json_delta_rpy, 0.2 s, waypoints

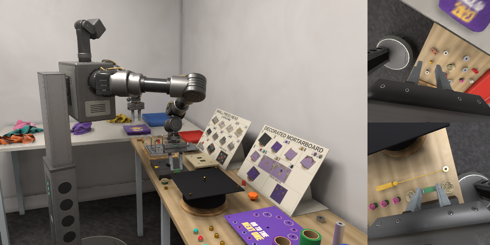R 340 -398 81, -10 -32 -94, -95 32 -1, 35. L 471 328 166, 0 0 -100, 100 -3 0, 34. Base. Camera -356 -1462 611, 55 80 -23, 82 -57 1

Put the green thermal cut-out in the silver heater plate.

{"right": {"position": {"x": 13.3, "y": 59.1, "z": 27.3}, "rotation": {"roll": 0.1, "pitch": 0.5, "yaw": 12.7}, "grip": 0.25}, "left": {"position": {"x": 0.2, "y": 0.7, "z": 0.0}, "rotation": {"roll": -0.1, "pitch": 0.0, "yaw": 0.0}}, "base": {"forward": -0.1, "left": 0.0, "turn_left": 0.0}}
